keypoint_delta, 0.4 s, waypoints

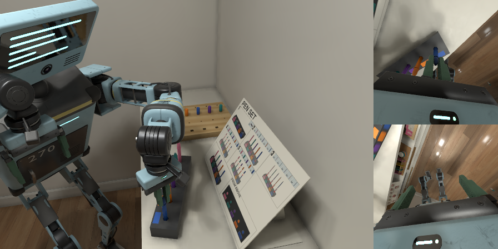R -386 425 487, 0 100 0, -62 0 -79, 110. L -89 558 477, 0 100 0, -81 0 -59, 12. Base. Camera 1489, -2 54 84, 100 4 0

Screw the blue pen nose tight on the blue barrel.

R500500500 L500500500486500495514500506
